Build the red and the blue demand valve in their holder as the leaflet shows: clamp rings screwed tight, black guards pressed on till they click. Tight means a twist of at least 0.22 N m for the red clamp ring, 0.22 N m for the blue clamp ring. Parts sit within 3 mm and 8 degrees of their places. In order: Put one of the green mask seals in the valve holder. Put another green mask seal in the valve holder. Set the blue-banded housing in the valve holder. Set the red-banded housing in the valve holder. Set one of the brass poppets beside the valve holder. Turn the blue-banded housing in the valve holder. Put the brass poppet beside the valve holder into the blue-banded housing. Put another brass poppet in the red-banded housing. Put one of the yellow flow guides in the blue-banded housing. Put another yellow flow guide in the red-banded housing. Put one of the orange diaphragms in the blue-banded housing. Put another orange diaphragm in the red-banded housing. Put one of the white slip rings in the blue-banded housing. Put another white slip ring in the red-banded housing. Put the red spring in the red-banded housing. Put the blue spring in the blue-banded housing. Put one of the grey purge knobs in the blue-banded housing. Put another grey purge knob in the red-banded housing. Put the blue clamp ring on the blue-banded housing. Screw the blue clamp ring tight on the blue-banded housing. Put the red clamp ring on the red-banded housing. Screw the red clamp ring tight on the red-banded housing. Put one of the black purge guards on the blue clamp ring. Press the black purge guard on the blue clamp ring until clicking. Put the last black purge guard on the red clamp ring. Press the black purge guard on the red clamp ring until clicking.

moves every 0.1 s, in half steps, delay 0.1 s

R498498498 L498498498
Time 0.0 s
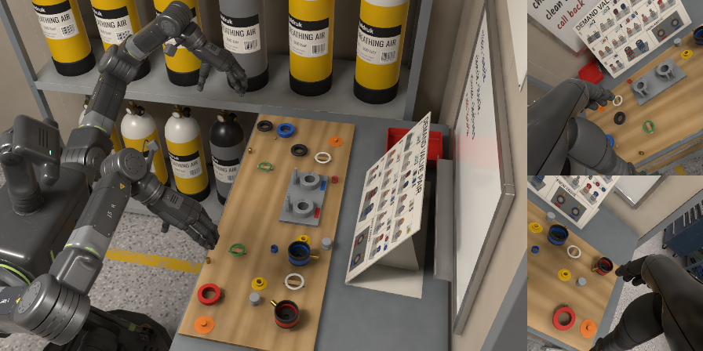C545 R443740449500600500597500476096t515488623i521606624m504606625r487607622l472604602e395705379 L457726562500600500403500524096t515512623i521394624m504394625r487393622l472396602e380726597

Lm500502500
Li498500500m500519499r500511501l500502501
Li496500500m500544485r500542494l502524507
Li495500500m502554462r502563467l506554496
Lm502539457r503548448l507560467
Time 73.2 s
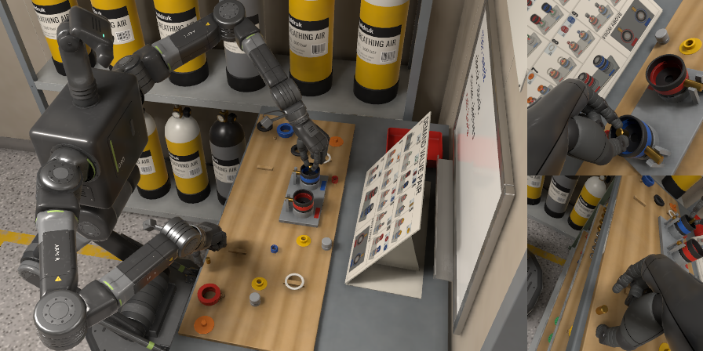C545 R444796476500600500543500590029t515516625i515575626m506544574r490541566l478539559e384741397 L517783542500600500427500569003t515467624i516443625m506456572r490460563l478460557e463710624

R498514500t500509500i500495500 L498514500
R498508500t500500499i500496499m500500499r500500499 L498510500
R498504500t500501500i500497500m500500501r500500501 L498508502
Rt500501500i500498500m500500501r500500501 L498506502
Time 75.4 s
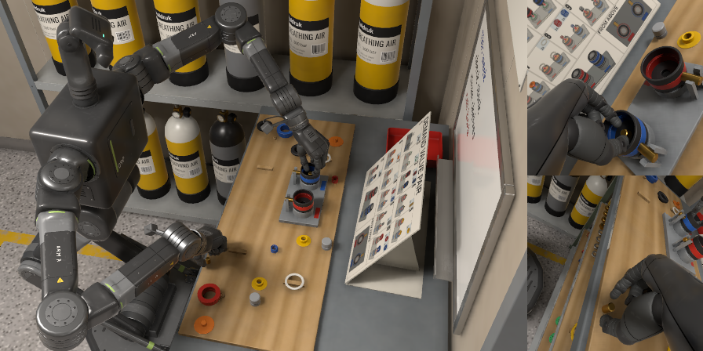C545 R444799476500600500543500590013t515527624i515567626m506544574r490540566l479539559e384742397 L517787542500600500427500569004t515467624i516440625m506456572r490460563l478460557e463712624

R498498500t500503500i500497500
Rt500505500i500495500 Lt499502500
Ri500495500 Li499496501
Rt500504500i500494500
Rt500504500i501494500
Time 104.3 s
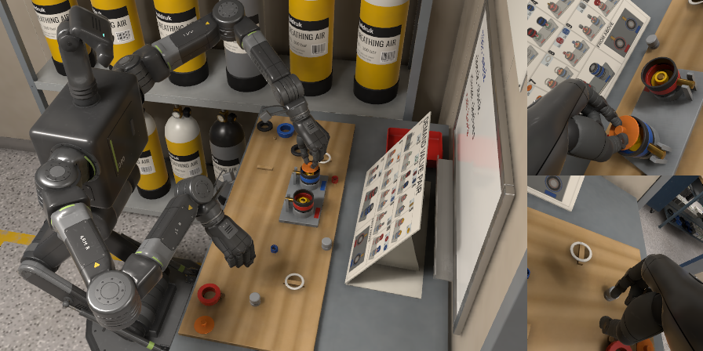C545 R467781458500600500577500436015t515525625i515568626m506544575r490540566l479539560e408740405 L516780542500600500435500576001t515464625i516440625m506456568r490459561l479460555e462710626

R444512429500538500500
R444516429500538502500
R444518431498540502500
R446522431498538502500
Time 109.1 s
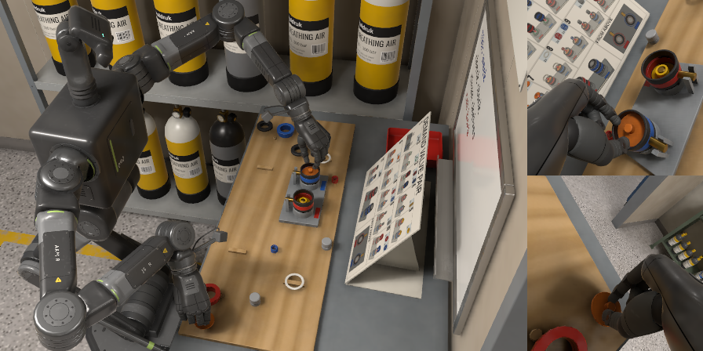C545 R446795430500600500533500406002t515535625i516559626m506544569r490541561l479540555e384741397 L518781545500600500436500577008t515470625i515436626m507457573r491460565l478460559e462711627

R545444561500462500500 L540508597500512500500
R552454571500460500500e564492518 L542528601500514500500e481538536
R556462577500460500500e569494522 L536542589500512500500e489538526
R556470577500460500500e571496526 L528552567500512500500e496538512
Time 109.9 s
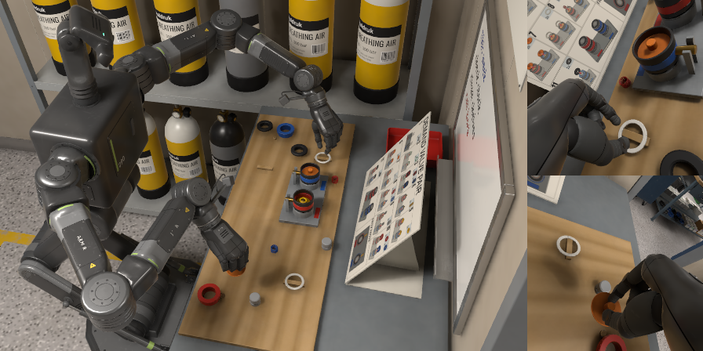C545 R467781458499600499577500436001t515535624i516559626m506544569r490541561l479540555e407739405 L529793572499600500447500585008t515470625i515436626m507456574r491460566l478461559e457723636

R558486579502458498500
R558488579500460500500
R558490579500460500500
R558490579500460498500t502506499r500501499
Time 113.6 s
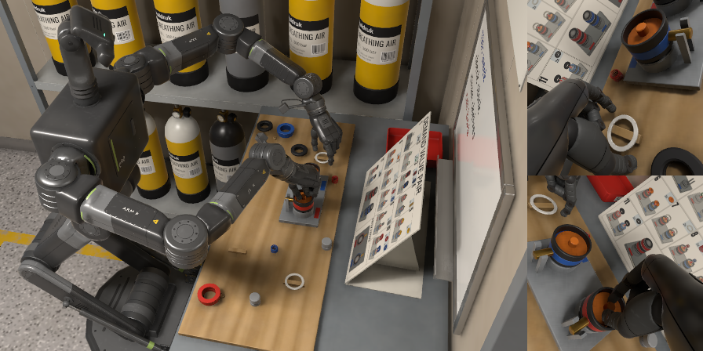C545 R511785516500600500594500533001t515535625i516559626m506544569r490541561l479540555e441742443 L529800572500600500447500585043t515493625i515414626m507456574r491460566l478461559e458727635

L498502500
L498500500
hold
L496498498
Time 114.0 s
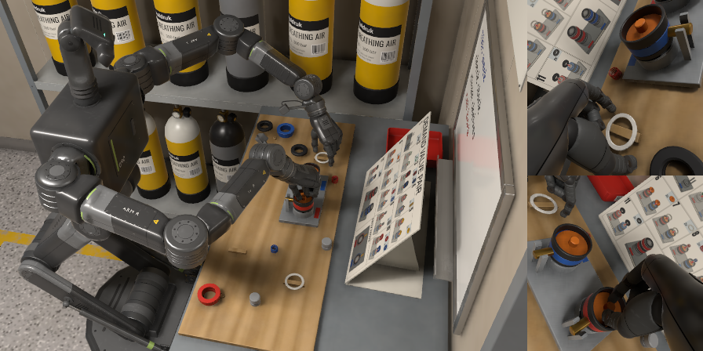C545 R511786516500600500594500533001t515535625i516559626m506544569r490541561l479540555e441742443 L529801572500600500447500585043t515493625i515414626m507456574r491460566l478461559e458728635

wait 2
Rt500503499i500497499 Lt500496500i500504500
Rt501500500i500499500 Lt500491500i500510500
Rt500499500i500501500 Lt500490500
Rt500499500i500502500 Lt500500499i500500499r500500499
Rt500498500i500503500 Lt500502500i500502500r499500500
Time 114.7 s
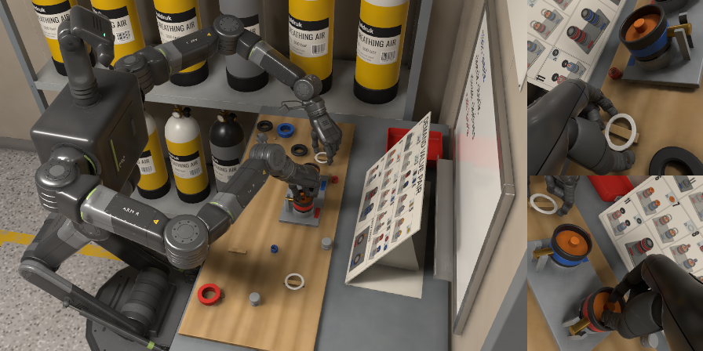C545 R511786516500600500594500533003t515533625i516559626m506544569r490541561l479540555e441742443 L529801572500600500447500585032t515486625i515422626m507456574r491460566l478461559e458728635

Rt500497500i500503500 Lt500497500
Ri500503500m500500501r500500501l500500501 Lt500496500i500503500
Rm500500502r500500502l500500502 Lt500499500
Rm500499503l500499503 Lt500500499i500503500m500500499r500500499
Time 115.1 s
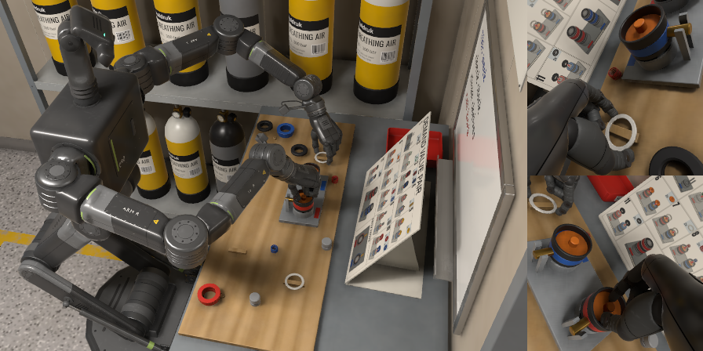C545 R511786516500600500594500533008t515530625i516563626m506544569r490541561l479540556e441742443 L529801572500600500447500585030t515485625i515423626m507456574r490460566l478461559e458728635

Rm500499503r500500502 Lt500499500l501500499
R498494498i499500500m500500502r500500502 L498492498m500500499
R498486498 L498484498t500498500r500500499
R496476490m500501501r500499501 L496468496m500500499
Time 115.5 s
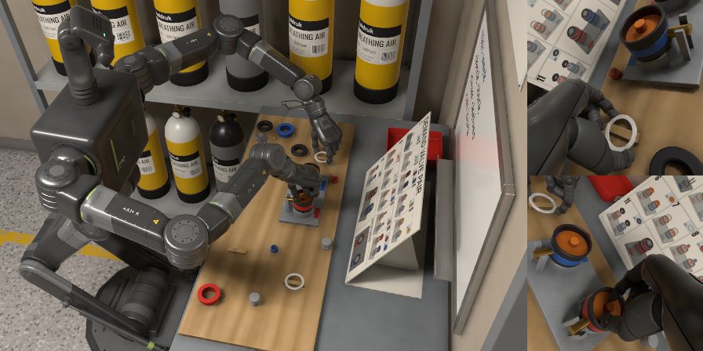C545 R511785516500600500594500533008t515530625i515563626m506543572r490541564l478539558e441742443 L529801572500600500447500585030t515486625i515425626m507456573r490460565l479461558e458728635

R493468476500498500500r500499501l500500501e494478482 L494448490500496500500e500472504
R489470452500496500500m500500501r500499501 L487432474500492500500e498456500
R486478426500492498500r500500501 L477422449500490500500
R482490406500490500500r500500501 L466424425502490500500
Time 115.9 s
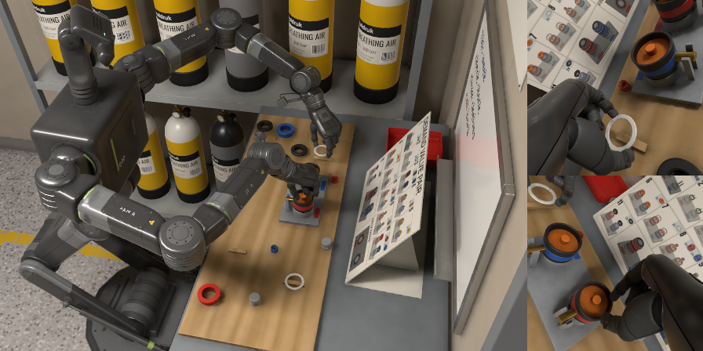C545 R510780510500600500594500535008t515530625i515563626m506543573r490540565l478539559e440738439 L527791569500600499444500583030t515485624i515424626m507456572r490460564l479461558e457722636

R481496397500490500500 L460434407502488500500
R483500396500492500500 L458454407500488500500
R481504397500492500500 L462472415500488500500e519462460
R480508399500490500500e445500441 L470488435500492500500e517470462
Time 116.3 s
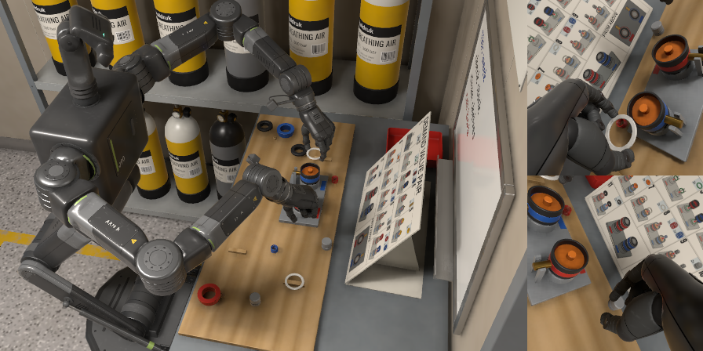C545 R506780489501600500591500541008t515530625i515563626m507543574r490540566l478539559e430739425 L520779551500600500438500579030t515485624i515424626m507456572r490460564l479461558e459713631

R480514399500490500500 L479500453500494500500
R482520400500490500500 L487506476
R482530402500490502500
R484536414500492502500 L498500498498500500500
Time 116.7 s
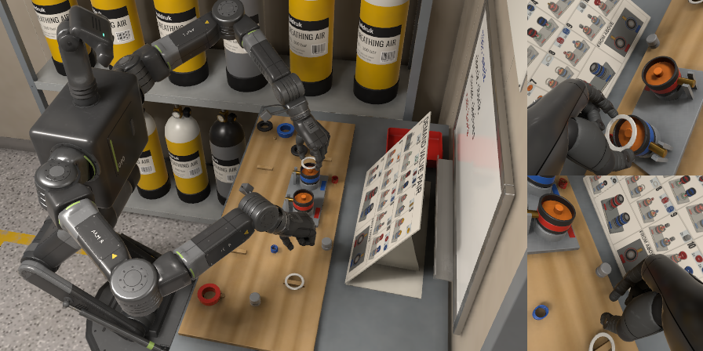C545 R503783469501600500588500547008t515530625i515563626m507543574r490540566l478539559e419740414 L517780543500600501435500576030t515485624i515424626m507456572r490460564l479461558e462709625

R488542434500492500500
R491542456500494500500
R495536476500496500500
R496522492
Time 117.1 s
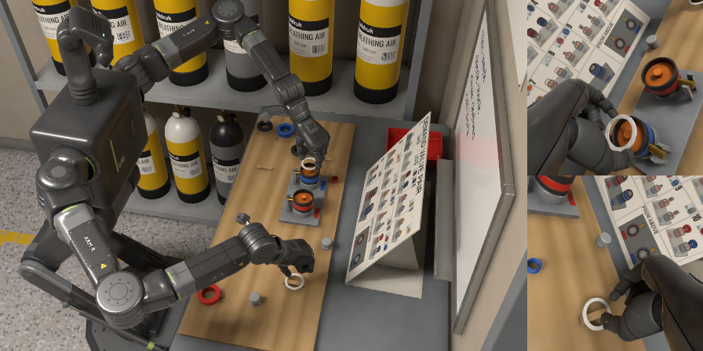C545 R501792457500600500586500552008t515530625i515563626m507543574r490540566l478539559e412743409 L517780542500600500435500576030t515485624i515424626m507456572r490460564l479461558e462709625

L498498502
hold
hold
hold
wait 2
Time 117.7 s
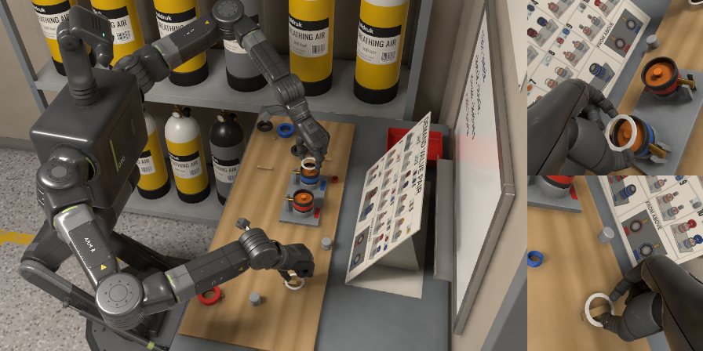C545 R501794456500600500585500552008t515530625i515563626m507543574r490540566l478539559e411745409 L517780543500600500435500576030t515485624i515424626m507456572r490460564l479461558e462709626

R500496504 L498498502
hold
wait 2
R498502500t500499500i500501500 L500502498
R498506500t500493499i500507499 L500506498
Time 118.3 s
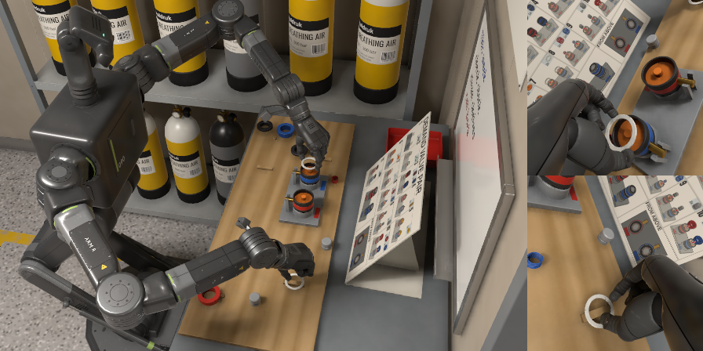C545 R501794457500600500585500552008t515530625i515563626m507543574r490540566l478539559e411745409 L517780543500600500435500576030t515485624i515424626m507456572r490460564l479461558e462709626

R500512502t500488499i500512499 L500510498
R500514502t500484500i500516500 L498512498
R498516500t500483500i500516500 L498510500
R498516500 L498506500
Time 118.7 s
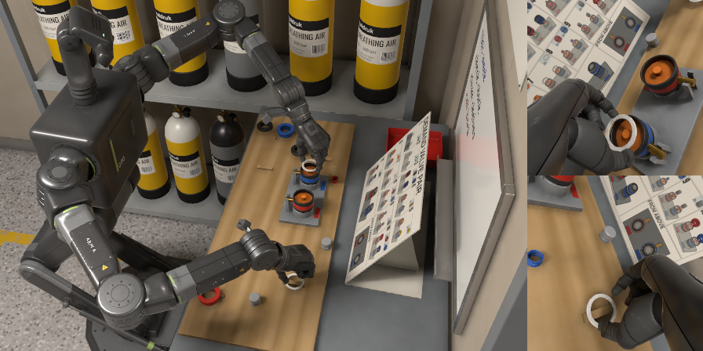C545 R501796457500600500585500552026t515519624i515575625m506543574r490540566l478539559e412746409 L517782542500600500435500576030t515485624i515424626m507456572r490460564l479461558e462710625

R498514500t500494500e500500500 L498502500
R498512500i500502500 L498500500
R498508500
R498508500
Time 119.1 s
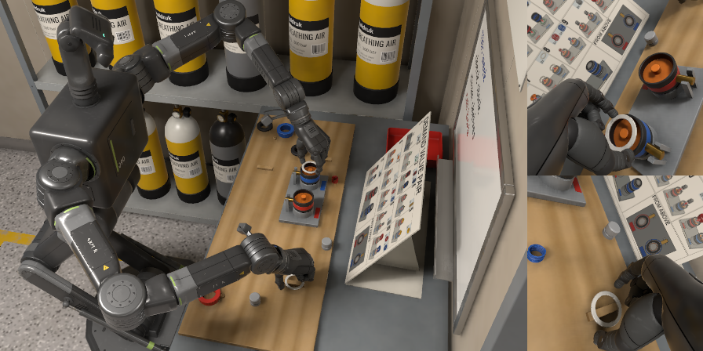C545 R501799457500600500585500552043t515507624i515586625m506543574r490540566l478539559e411746409 L517783542500600500435500576030t515485624i515424626m507456572r490460564l479461558e463711625

R498506502
R498504500
hold
hold
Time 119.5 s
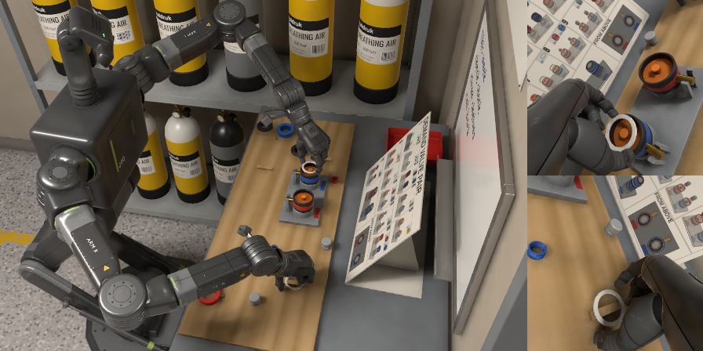C545 R501801457500600500585500552043t515507624i515586625m506543574r490540566l478539559e411747410 L517783542500600500435500576030t515485624i515424626m507456572r490460564l479461558e463711625

hold
Rt500505500i500494500 Lt500499500i500501500
Rt500511500i500490500 Lt500499500i500501500
Rt500501500i500498500 Lt500501500i500499500
Rt500499500i500499500 Lt500502500i500498500
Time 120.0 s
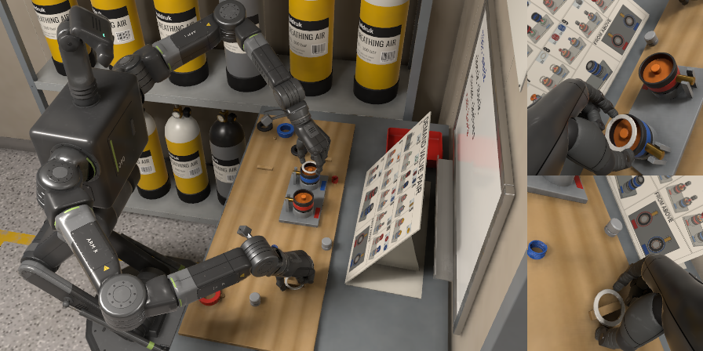C545 R501801457500600500585500552032t515514625i515579625m506543574r490540566l478539559e411747410 L517783542500600500435500576030t515486624i515424626m507456572r490460564l479461558e463711625

Rt500502500i500497500 Lt500503500i500497500
Rt500503500i500495500 Lt500504500i500495500
Rt500504500 Lt500502500i500495500m500500501r500500501l500500501
Rt500501500 Lt500499500
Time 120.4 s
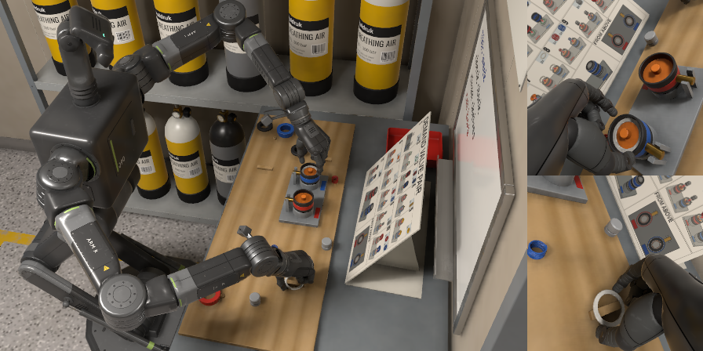C545 R501801457500600500585500552031t515514625i515577625m506543574r490540566l478539559e411747410 L517783542500600500435500576036t515489624i515420626m507456572r490460564l479461558e463711625

Rt500501500m500500499r500500499 Lt500499500i500499500m500500502r500500501
Rt500501500i500498500l501500499
R498494502t500502500 L498494500
R498486502m500500499r500500499 L500488502500502500500
R498470502 L512484504502508500500
R500454506500502500500 L532488509502514500500
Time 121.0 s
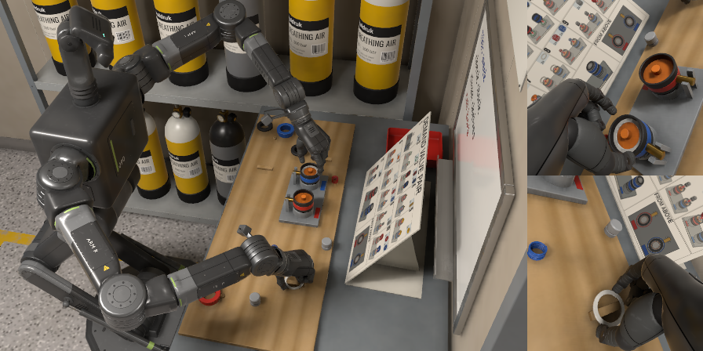C545 R501800457500600500585500552030t515515625i515576625m506543573r490540565l479539558e411747409 L517782542500600500436500576036t515488624i515418626m507456574r490460566l479461559e462710625

R501438522500504500500 L552502513500524500500
R507430546500506500500 L570520518498532500500
R510432570500506500500 L570536518498536500500
R512440586500506500500 L558544515500534498500
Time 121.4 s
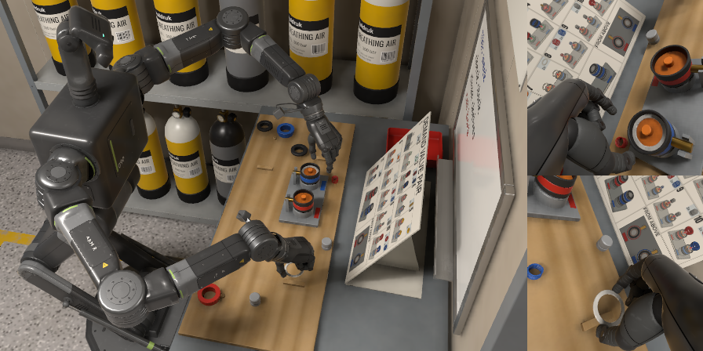C545 R502790461500600500587500550030t515515625i515576625m506543572r490540564l479539558e414743410 L527783545499600500448500585037t515488624i515418626m507456574r490460566l479461559e465717622

R514452596500506500500e555476539 L536544511500526498500
R513464602500506500500 L518534506500518498500
R513472604500508500500 L504520502500510498500e506512484
R511480604500508500500 L498506500e504504492
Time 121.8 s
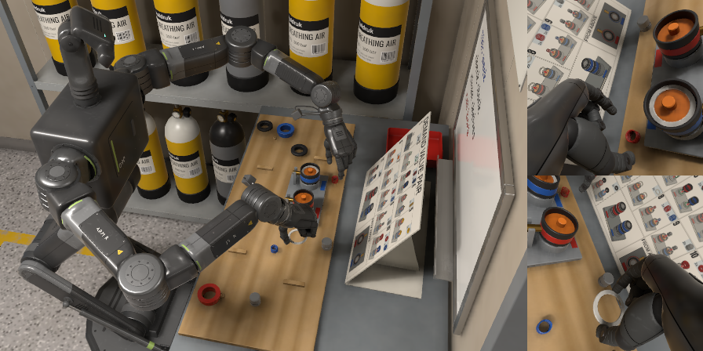C545 R505780480500600500589500546030t515515625i515576625m507543572r490540564l479539558e424738417 L536792547499600500465500594036t515488624i515418626m507456574r490460566l479461559e469728616

R513486606500506498500 Le502500496
R513494604500506498500
R514498598500506500500
R512504586500506500500
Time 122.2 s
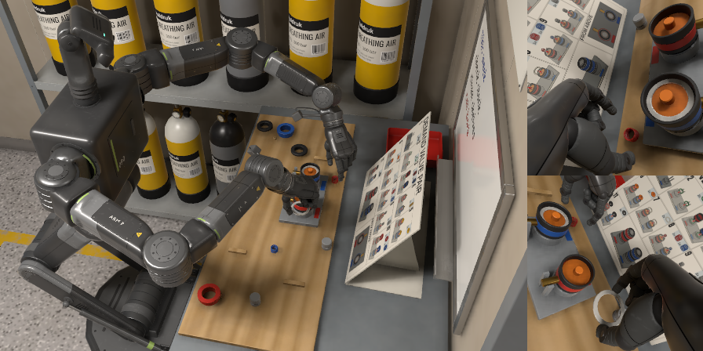C545 R508777501500600500591500542030t515515625i515576625m506543572r490540564l479539558e435737430 L536793547500600500466500594036t515488624i515418626m507456574r490460566l479461559e469728615

R508508566
R505510542500504498500 L498496498
R500508520
R498504506
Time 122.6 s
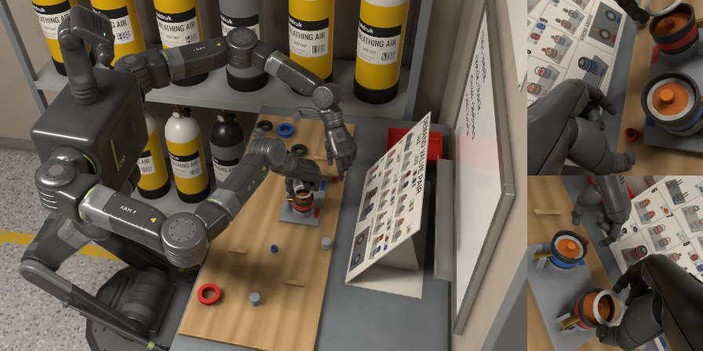C545 R510779515500600500592500539030t515515625i515576625m506543572r490540564l479539558e441738442 L536793547500600500466500594036t515488624i515418626m507456574r490460566l479461559e469728615

hold
hold
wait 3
R498498496
hold
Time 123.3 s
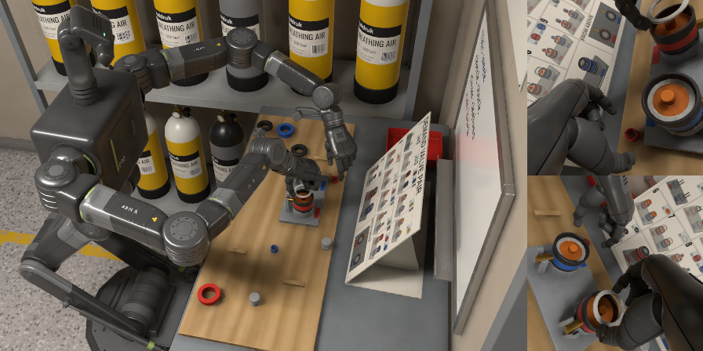C545 R510780516500600500592500538030t515515625i515576625m506543572r490540564l479539558e441738443 L536793547500600500466500594036t515488624i515418626m507456574r490460566l479461559e469728615

hold
hold
R498500498 L498504498t500497500i500502500
R498504500 L498510498t500492500i500507500
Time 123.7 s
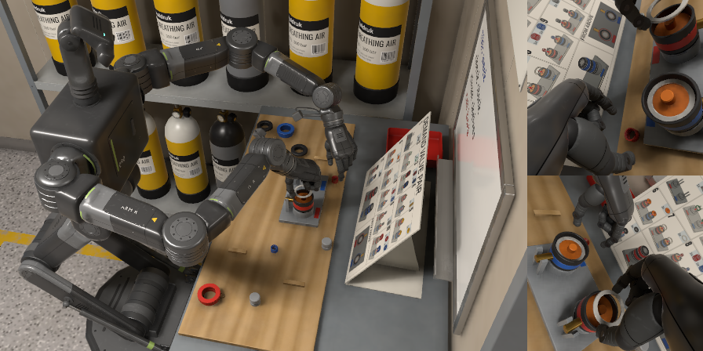C545 R510780516500600500592500538030t515515625i515576625m506543572r490540564l479539558e441738442 L536793547500600500466500594036t515488624i515418626m507456574r490460566l479461559e469728615

R500510500 L498518498t500489500i500511500
R500512500 L498522498t500498500i500501500m500500499
R498510498 L496524498t500501500i500503500m499500500
R496506498 L496520498t500501500i500503500
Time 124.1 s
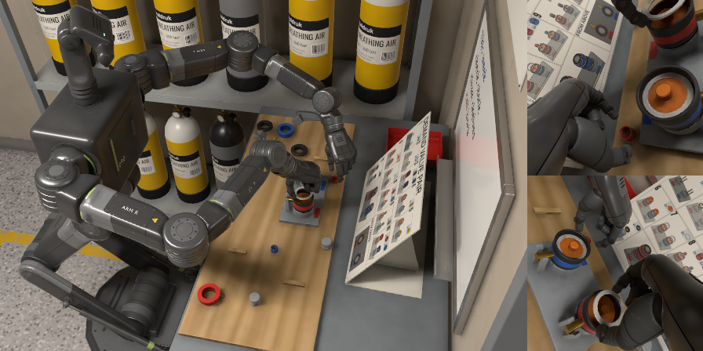C545 R511782516500600500592500538030t515515625i515576625m506543572r490540564l479539558e441739443 L536797547500600500466500594026t515481625i515425626m507456574r490460566l479461559e469730615

R496502498 L498514500t500498500i500505499m500500499
R498500500 L498510500m500500501
Li500503500m500500501
Li500502500m500500499
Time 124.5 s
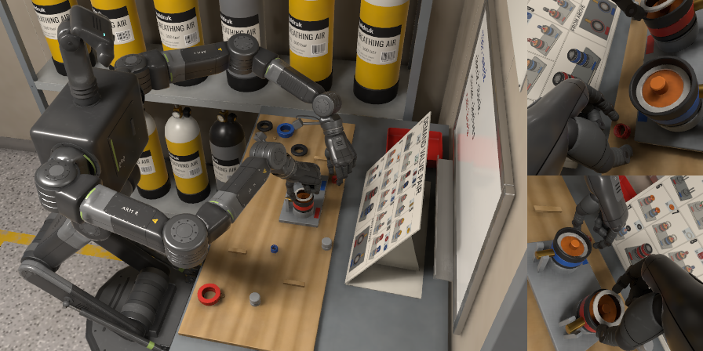C545 R511783516500600500592500538030t515515625i515576625m507543572r490540564l479539558e441740443 L536800547500600500466500594022t515480625i515429625m506456574r490460566l479461559e469732614

Lt500498500i500501500m500500499
Lt500497500i500499500m500500501
Lm500500501
hold
hold
L496496498
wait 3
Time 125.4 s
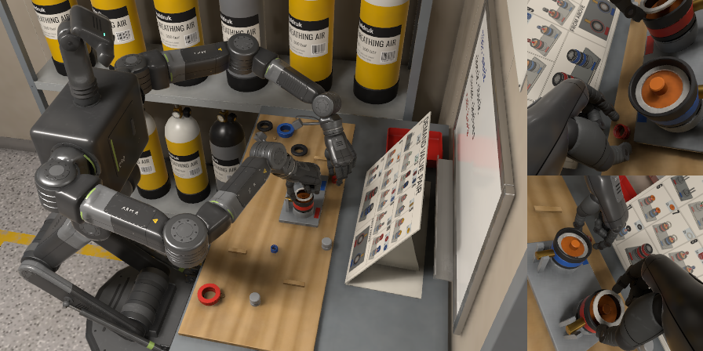C545 R511783516500600500592500538030t515515625i515576625m506543572r490540564l479539558e441740443 L536800547500600500466500594019t515477625i515429625m506457574r490460566l479461559e469732614

Rt500501500i500499500 Lt500494500i500506500
Rt499500500i500499500 Lt500489500i501511500
Rt500499500i500501500 Lt500497499i500503499m500500499
Rt500498500i500502500 Lt500497499i500502499r500500499l500500499
Rt500497500i500503500 Li500502500m500500501r500500501l501500500
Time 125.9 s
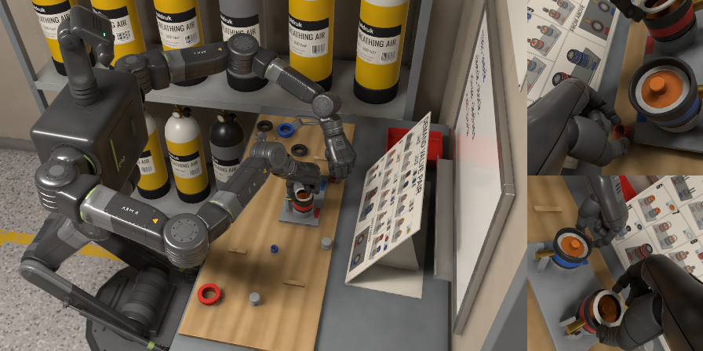C545 R511783516500600500592500538031t515514625i515577626m506543572r490540564l479539558e441740443 L536800547500600500466500594009t515470624i516436625m506456574r490460566l479461559e469732614

Rt500496500i500505500 Lt500498500i500504500m500500499r500500499
Rt500499500m500500501r500500501l500500501 Lt500498500l500500499
Rm500500502 Lm500500498
R496494498r500500501 L498492498r500499499
R496488496 L498484498m500500499r500499499
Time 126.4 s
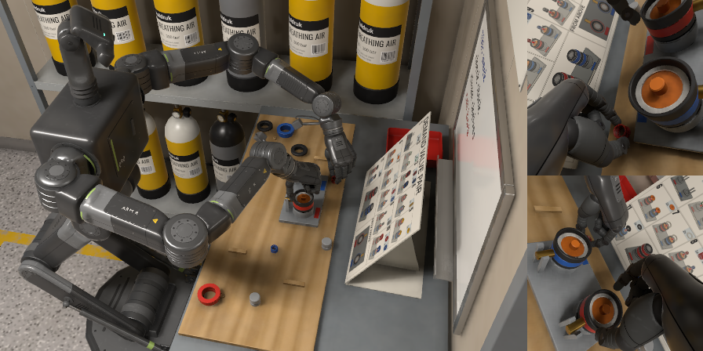C545 R511783516500600500592500538036t515511625i515582626m506543573r490540565l479539559e441740443 L536800547500600500466500594008t515470624i516438625m506456572r490460565l478461558e469732614

R490480486 L496468496500498500500i500501500
R479478471e489486470 L492448494500494500500e498466508
R465482451e477488449 L482430482500488500500e496448512
R454488433e464496433 L469418465500482500500i500502499e494434510
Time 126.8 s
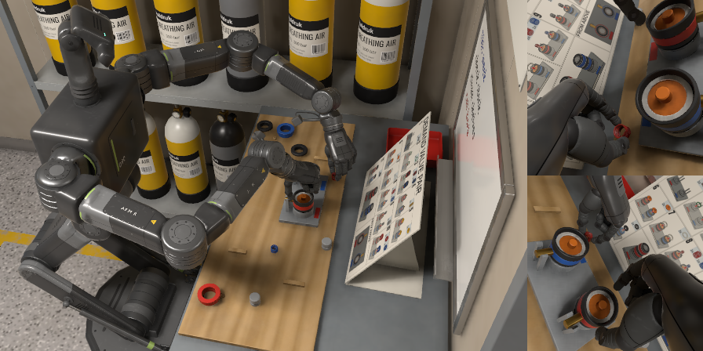C545 R509780514500600500592500538036t515512625i515582626m506543574r490540566l479539559e440738440 L535795547500600500465500594008t515470624i516437626m506456572r490459564l478461558e469729615

R444498421e452506427 L451418445500478500500
R442506419e444506425 L440430430502476500500
R442518419e438506426 L430448418500476500500
R444528421e434510430 L426464412500476500500i500502500
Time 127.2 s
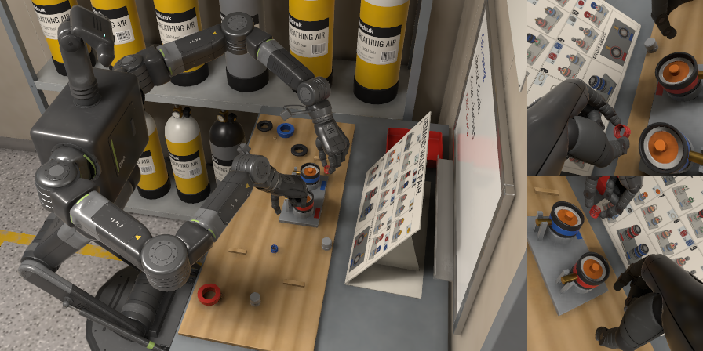C545 R499780500501600500592499538036t515512625i515582626m506543574r490540566l479539559e431738425 L527780537500600500452500588008t515470624i515438625m506456572r490459564l478461558e468714616

R452538431e439518444 L430480418500478500500
R463546447 L438496426500480502500e503456448
R477544467 L451508445500484502500e505476456
R488536486 L469514465498490500500
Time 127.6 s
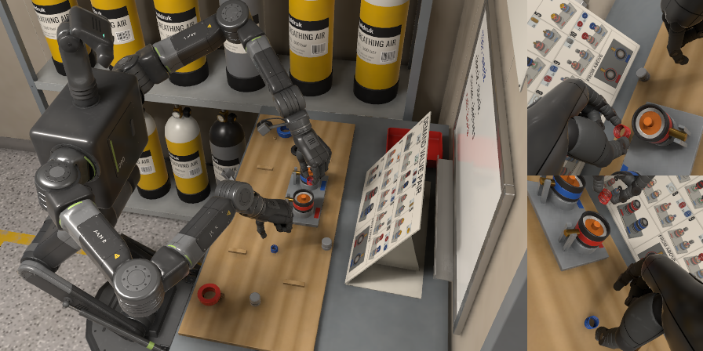C545 R490787485501600500592499538036t515512625i515582626m506543574r490540566l479539559e419742413 L514776521500600500439500579008t515470624i515438626m506456572r490459564l478461558e468701607

R494522496 L484512486498494500500
L494508498
L498500500
L498498500
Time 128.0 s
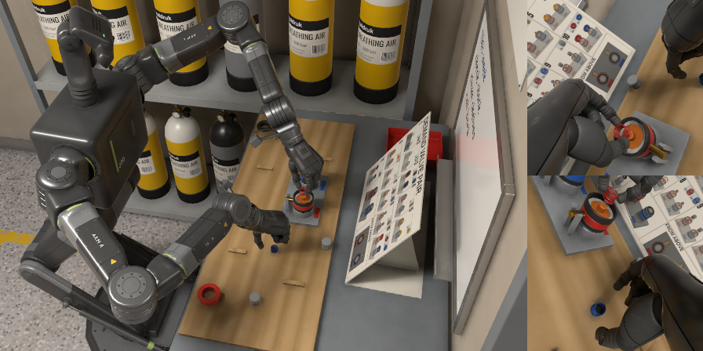C545 R489793483500600500592500538036t515512625i515582626m506543574r490540566l479539559e416744412 L510778516500600500435500576008t515470624i515438626m506456572r490459564l478461558e468700603

hold
R500498502
hold
L500498504
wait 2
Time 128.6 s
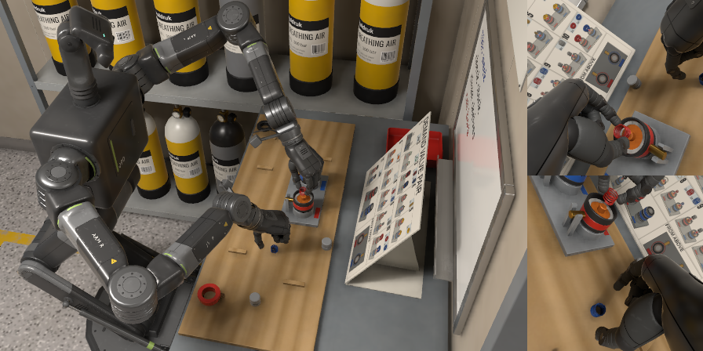C545 R489793483500600500592500538036t515512625i515582626m506543574r490540566l479539559e416744412 L510778516500600500435500576008t515470624i515438626m506456572r490459564l478461558e468700603

hold
R498504502t500502500i500497500 L500502500
R498510502t500508500i500492500 L500506500
R498518502t500501500i500499500 L500508500
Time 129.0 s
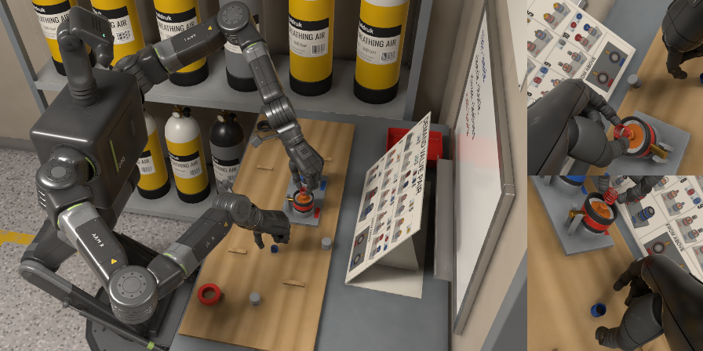C545 R489793484500600500592500538034t515513625i515580626m506543574r490540566l479539559e416744412 L510779516500600500435500576008t515470624i515438626m506456572r490459564l478461558e468700603

R500522500t500502500i500498500m500500499r500500499l500500499 L500510500
R498524500t500501500i500497500m499500500r500500501l500499500 L500512500
R498522500t500504500i500495500r500500501l500500501 L498512500e506518500
R498516502t500505500i500494500m500500501 L498510500e506522504
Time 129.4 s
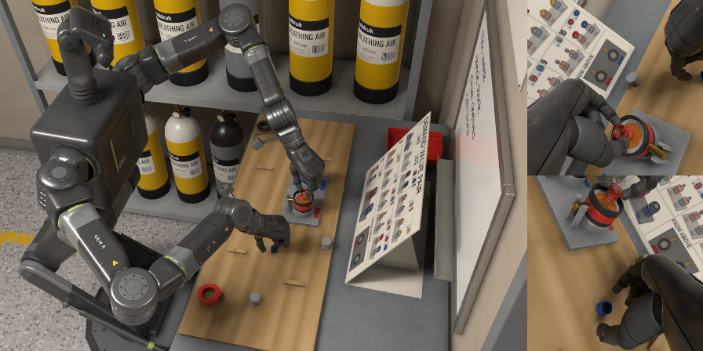C545 R489798484500600500592500538028t515516625i515575626m506543574r490540566l479539559e416746413 L511781516500600500435500576008t515470624i515438626m506456572r490459564l478461558e469702603

R500510502t500505500i500496500 L498508502e504518506
Rt500503499m501500500r500500499l500500499 L498506502e504516502
R498500500t500503499i500497499m500500498r500500498 L498502502
Rt500501500i500499500m500501500r499500500l501500500
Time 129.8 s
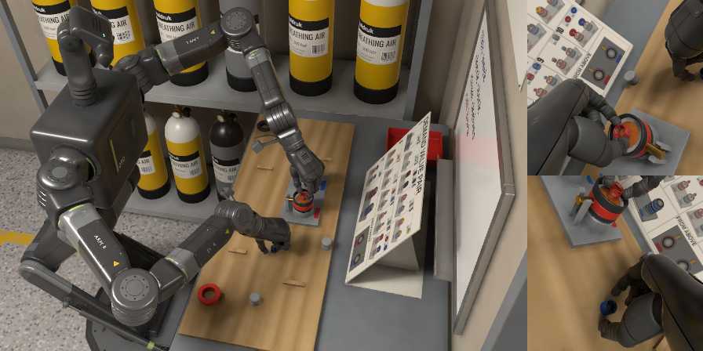C545 R489800484500600500592500538020t515522624i515571626m507543574r490540566l478539559e416748413 L511783516500600500435500576008t515470624i515438626m506456572r490459564l478461558e470705603

Rm500500501r500500501
Ri500501500 L498498500
hold
hold
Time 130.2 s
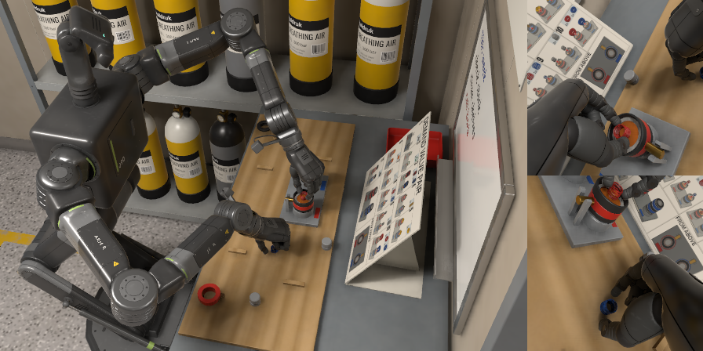C545 R489800484500600500592500538020t515522625i515571625m507543574r490540566l479539560e416748413 L511783516500600500435500576008t515470624i515438626m506456572r490459564l478461558e470706604

hold
hold
R500498502
hold
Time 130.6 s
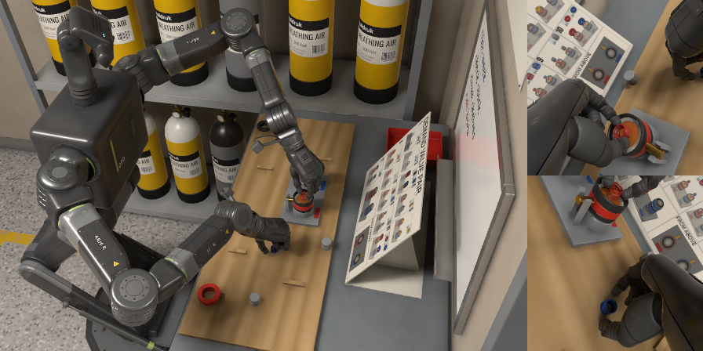C545 R489800484500600500592500538020t515522625i515571625m507543574r490540566l479539560e416748413 L511783516500600500435500576008t515470624i515438626m506456572r490459564l478461558e470706604

hold
hold
Rt500506500i500495500 Li500501500
Rt500512500i500490500 Lt500499500i500501500
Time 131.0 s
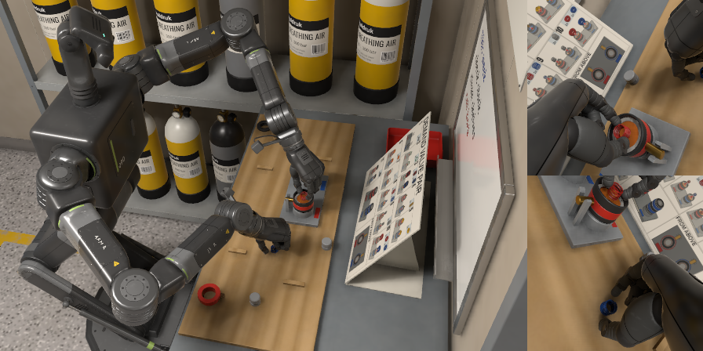C545 R489800484500600500592500538019t515523625i515571625m507543574r490540566l479539560e416748413 L511783516500600500435500576008t515470624i515438626m506456572r490459564l478461558e470706604

Rt500504500i500496500 Lt500501500i500499500
Rt500503499i500498499m500500499r500500499l500500499 Lt500502500i500498500
Rt500503499i500498499m500500498r500500498l500500498 Lt500503500i500497500
Ri500498500 Lt500503500i500496500
